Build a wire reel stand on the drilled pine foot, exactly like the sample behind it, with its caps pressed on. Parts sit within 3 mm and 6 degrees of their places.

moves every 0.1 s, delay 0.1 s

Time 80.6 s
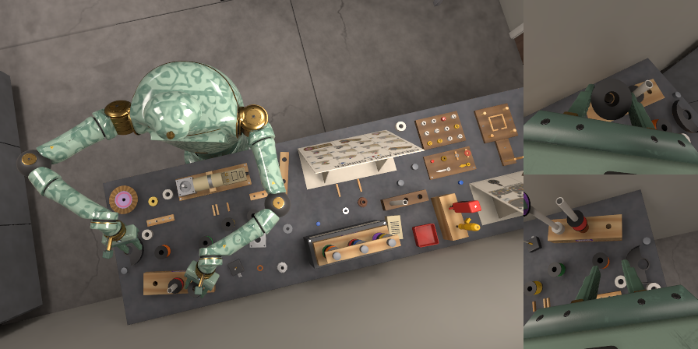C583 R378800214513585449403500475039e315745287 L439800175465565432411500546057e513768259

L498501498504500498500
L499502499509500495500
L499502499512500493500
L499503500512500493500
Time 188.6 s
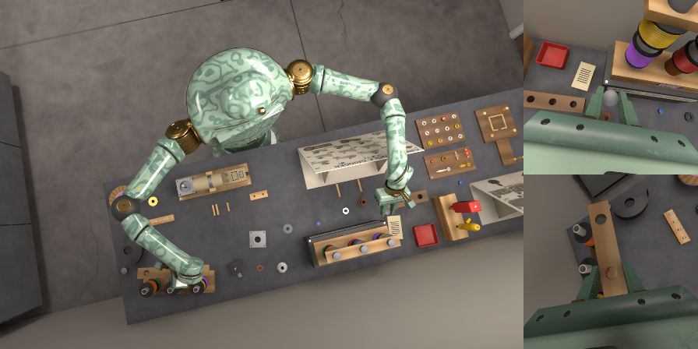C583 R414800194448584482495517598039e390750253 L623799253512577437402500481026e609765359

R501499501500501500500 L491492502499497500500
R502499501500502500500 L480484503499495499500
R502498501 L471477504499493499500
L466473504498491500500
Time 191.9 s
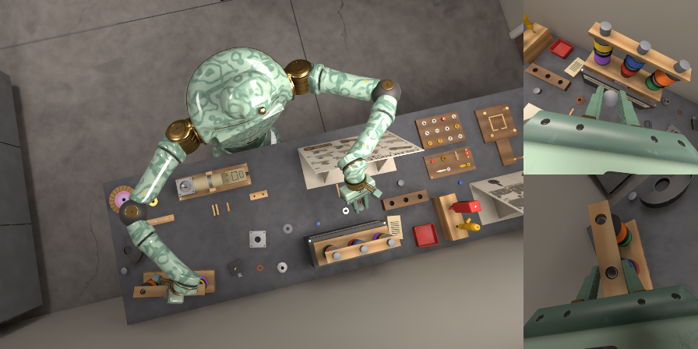C583 R410805175447579469496534594039e393756249 L589772256534571439413500451026e602745352

R500503500516500501500
R500504500517500501500
R500504500516499500500
R500504500513499500500
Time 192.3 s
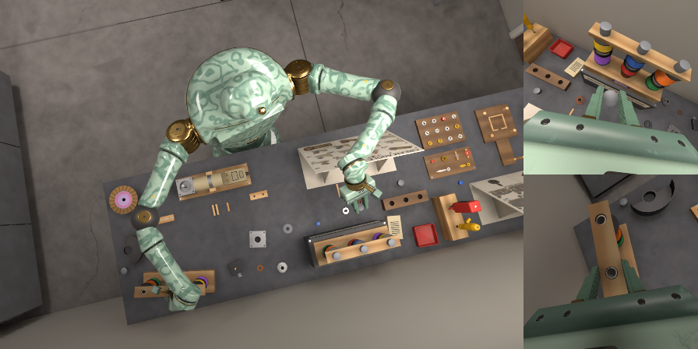C583 R410807175446584489496510599039e403756245 L589772256535571439413500451026e602745352

R500502501508500500500
R500500501
hold
hold
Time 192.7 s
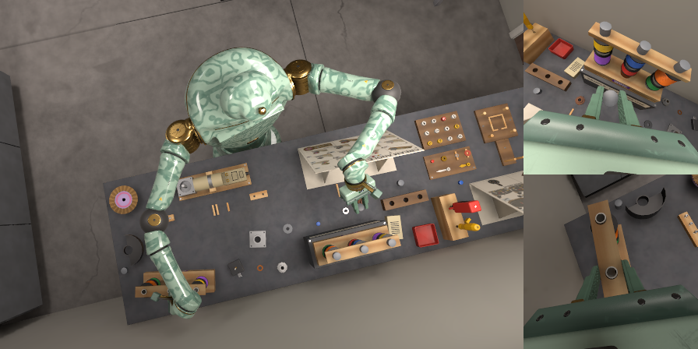C583 R410808175446584498496500600039e410758243 L589772256534571439413500451026e602745352

R500503501
R500507501500501500500
R500508501
R500507501
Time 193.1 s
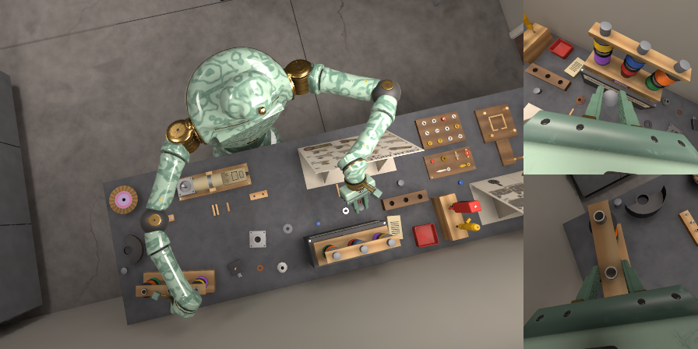C583 R410810175446584498497500600039e410758243 L589772256534571439413500451026e602745352

hold
hold
hold
R500501500500501500517
hold
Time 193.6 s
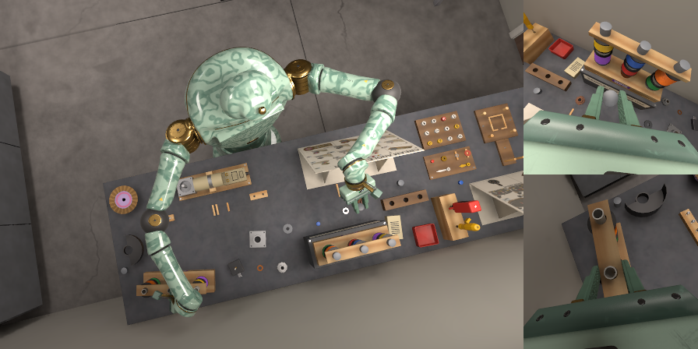C583 R410811176446584498497500600039e410759243 L589772256534571439413500451026e602745352

hold
hold
R499499501
R499492501
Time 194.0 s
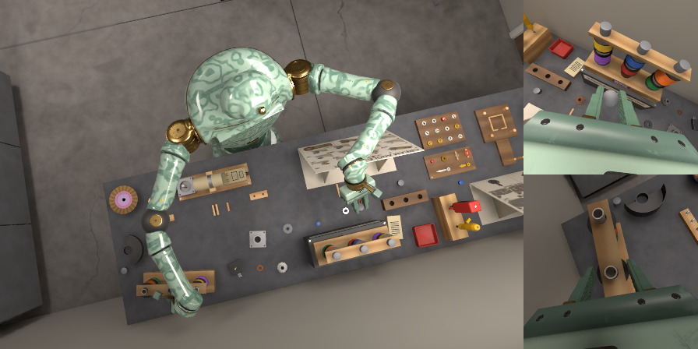C583 R410811175446584499497500600056e411759242 L589772256534571439413500451026e602745352

R500483501500499499487
R502475501500498500500
R506473503500496500500
R519479508500488500500
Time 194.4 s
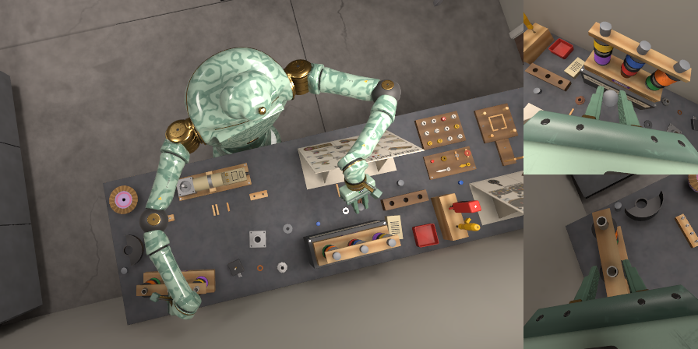C583 R410803176446584497495500600043e410757243 L589772256534571439413500451026e602745352

R531487513500480500500e485486508 Le500500500
R538494515500476500500e488489506
R540499515500476500500
R540503515500476500500
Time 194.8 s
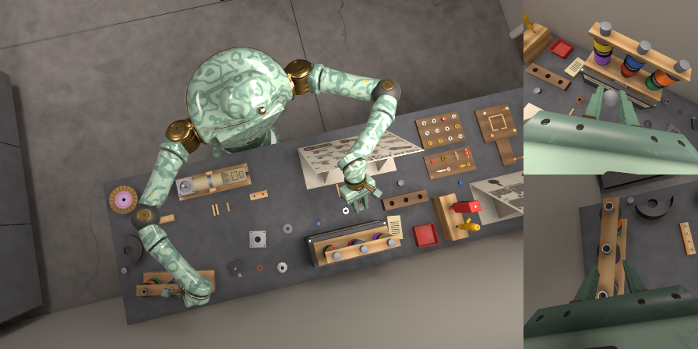C583 R424798181450584481466500594043e405751246 L589772256534571439413500451026e602745352

R540507515500475500500
R540514516501475500500
R541521516501476500500
R540527515500476500500
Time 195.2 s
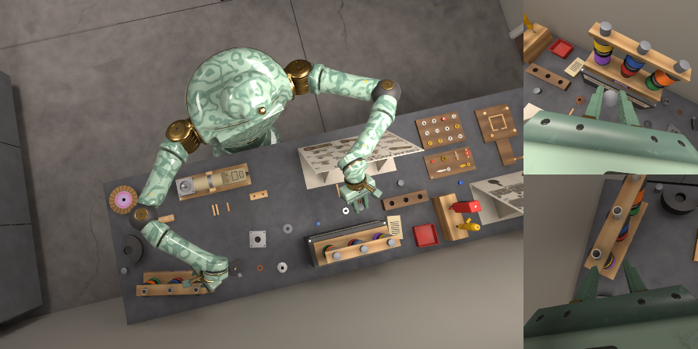C583 R442803188459584465434500575043e403752246 L589772256534571439413500451026e602745352

R539530515500476499500
R538532515500477499500
R539533515500478499500
R539533515500477500500
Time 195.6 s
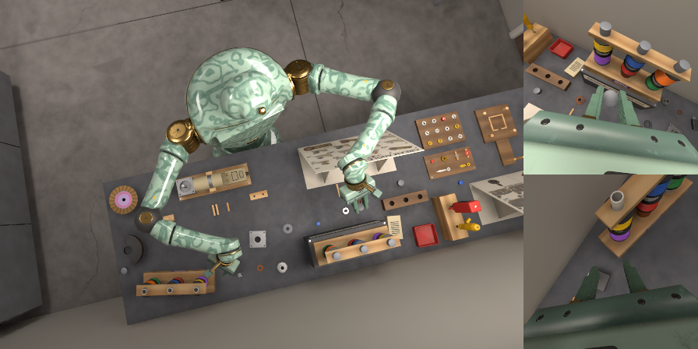C583 R459816194474584453412500547043e405759244 L589772256534571439413500451026e602745352

R538532514500477500500e511515495
R532527513501481499500
R525521511501486499500
R514512506500492499500
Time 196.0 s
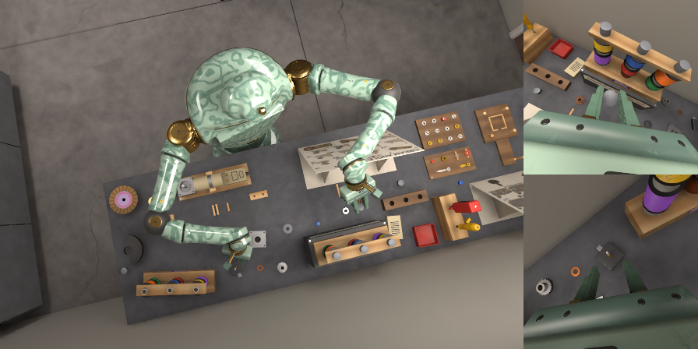C583 R474829200490585448402500519043e410765242 L589772256534571439413500451026e602745352

hold
hold
hold
hold
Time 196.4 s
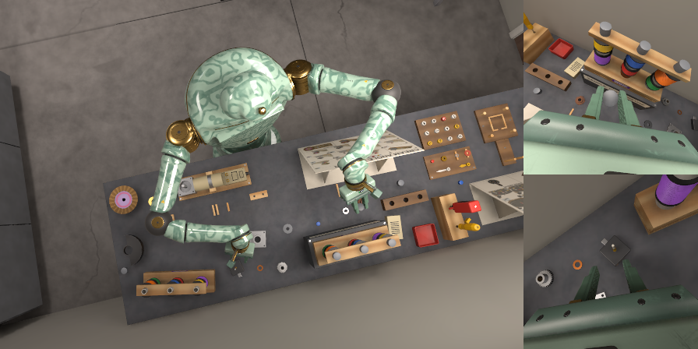C583 R476831201492585448401500514043e411767242 L589772256534571439413500451026e602745352

hold
B500498497
B500493487
B500485473
B499478459
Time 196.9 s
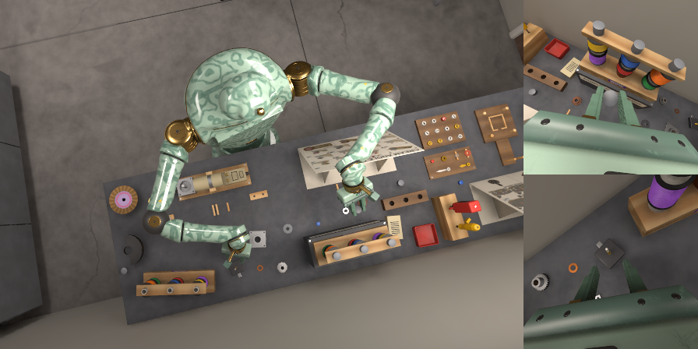C583 R470831200491585448402500517043e408767242 L585772252532571438411499453026e601745349

B498472447
B498468438
B498465432
B497462428
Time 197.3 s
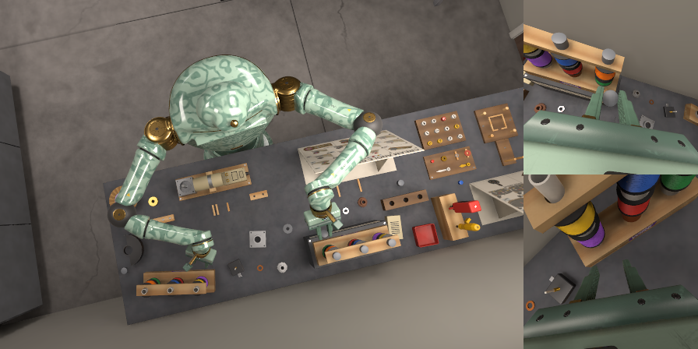C583 R430831197482585450406500534043e379767248 L552772228522571433405500469026e586745325

R499500501 B497461428
B497463431
B497466436
B498471444
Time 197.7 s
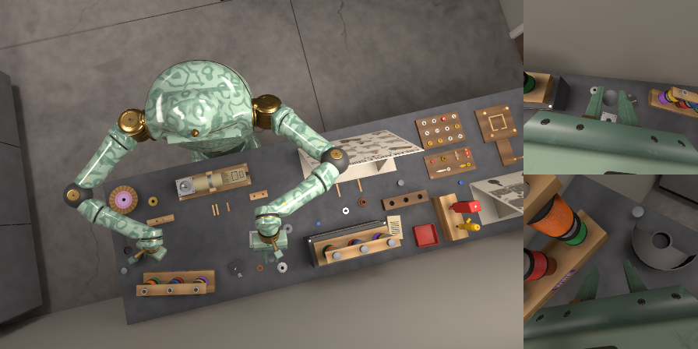C583 R379831203472585455415500553043e340767264 L504772208507571430401500490026e559745294

B499477455
B500483468
B500490483
hold
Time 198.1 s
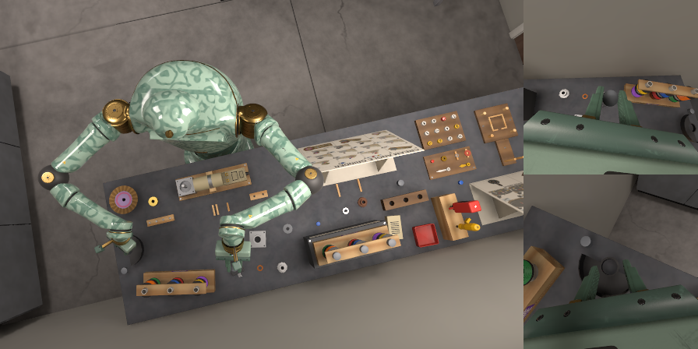C583 R351831211467585459422500563043e317767279 L476772201499571430400500502026e538745278

hold
hold
hold
hold
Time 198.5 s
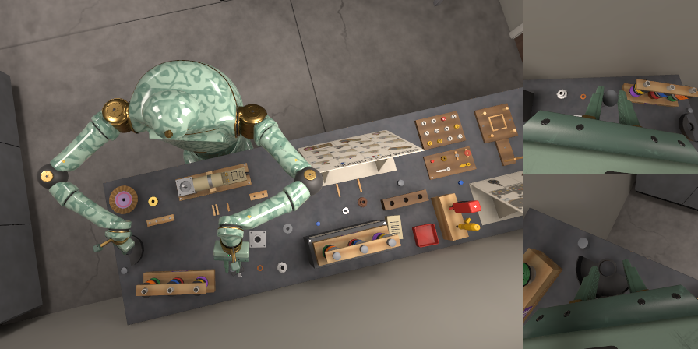C583 R351831212467585459422500563043e316767280 L476772201498571430400500502026e537745277

hold
hold
R501500484 L491506496501503500500
R502500468 L480514491501505500500
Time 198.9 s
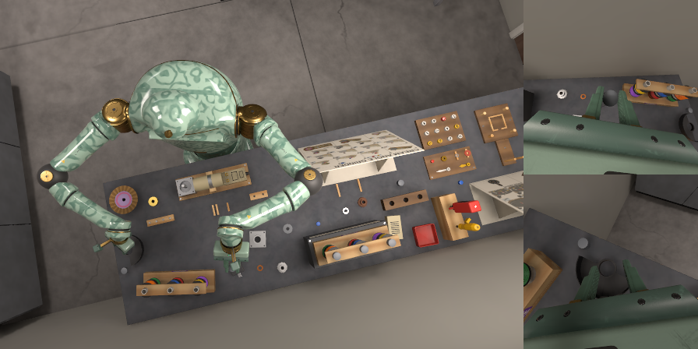C583 R351831211467585459422500563043e316767280 L476772200498571430400500503026e537745277

R503501462500499500500 L472522486501507500500
R504500462 L467525485502510500500
R503499463 L465526485502511500500
R503499465 L465526484502510500500
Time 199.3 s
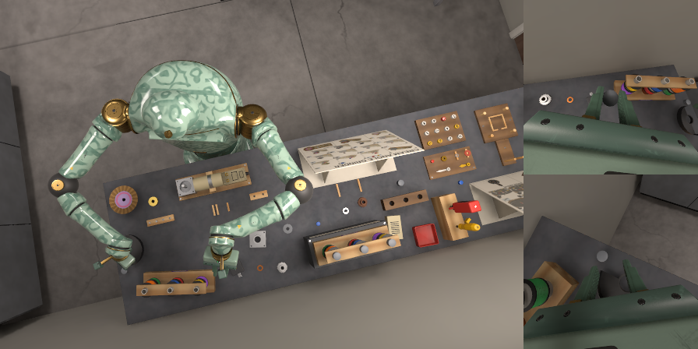C583 R353831194467585459422500563043e325770273 L463782194490574433401500515026e530750270

R502500477 L464527483502510500500
R501499491 L465526484501510500500
R500499499 L470521488501509500500
L477516491501507500500
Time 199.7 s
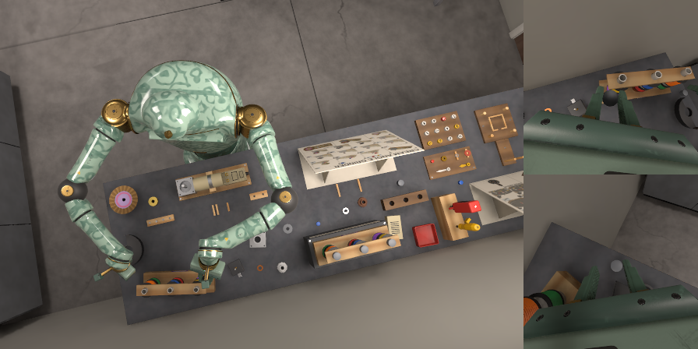C583 R353832186467585459422500562043e332771268 L448794186481576438404500529026e519757262

L486511494500504500500
L493505496500502500500
L497501499500501500500
L498500501
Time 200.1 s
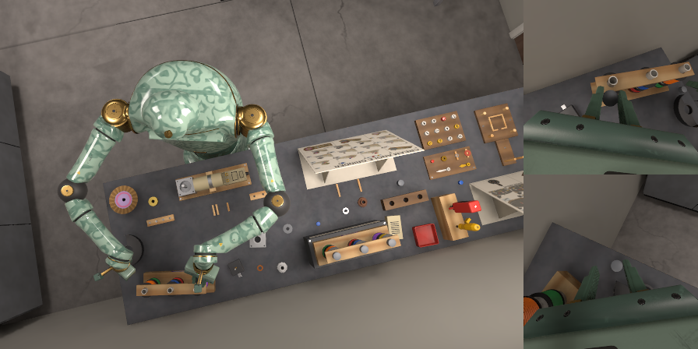C583 R353832186467585458422500562043e332772268 L443798183478577440406500535026e513761260

hold
hold
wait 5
L497501492497500501500
L493503484495500502500e491504497
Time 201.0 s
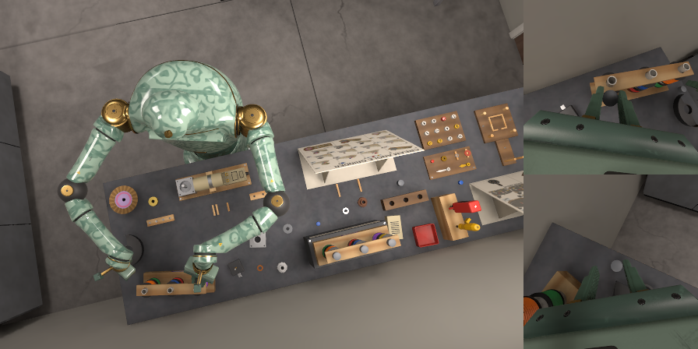C583 R353832186467585458422500562043e332772268 L443799183478577440406500535026e512761259

L492505482494500503500
L493505483494501502500
R500499501 L495505490
L498504496499500501500
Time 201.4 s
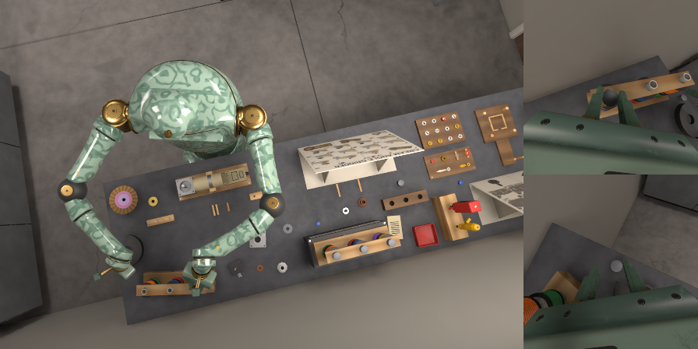C583 R353832186467585458422500562043e332772268 L440801176475571434407500536026e508764258

L499503498
L499501498
L499501499503500499500
L500503500507500497500
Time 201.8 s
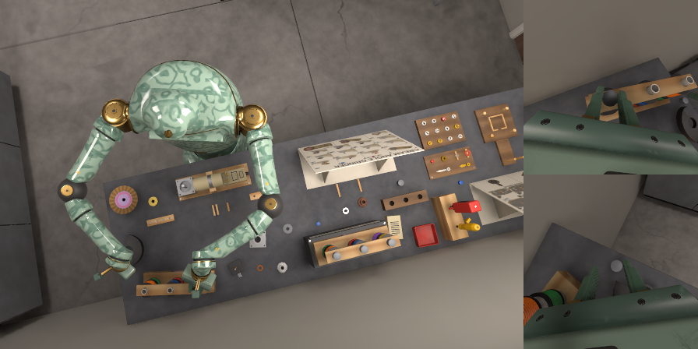C583 R353831186467585458422500562043e332771268 L439802174475571434407500536026e507765258

L500503500509500496500
L499504500509500496500
L500506501509500496500
L501508502508500496500
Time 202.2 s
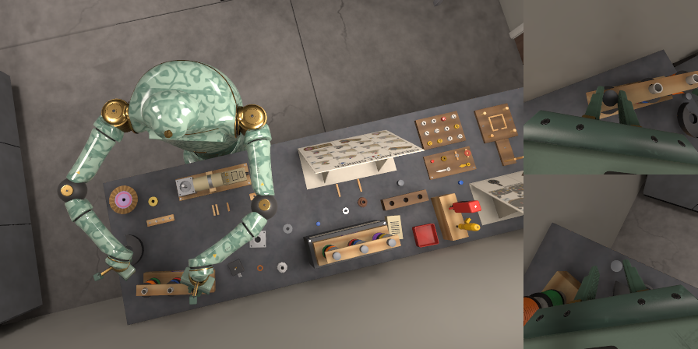C583 R353831186467585458422500562043e332771268 L439804174478579443407500536026e501764257

L501506502505500498500
L500502501
hold
hold
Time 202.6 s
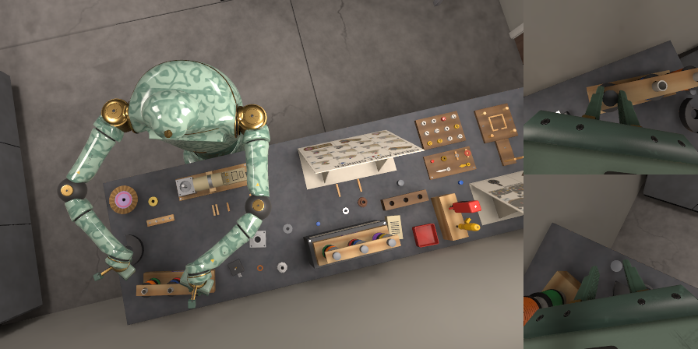C583 R353831186467585458422500562043e332771268 L439806174480584450407500536026e497765256

R494513498 L500505500
R489527496 L500508500
R491530497 L500510499
R496526498 L499511499501500499500
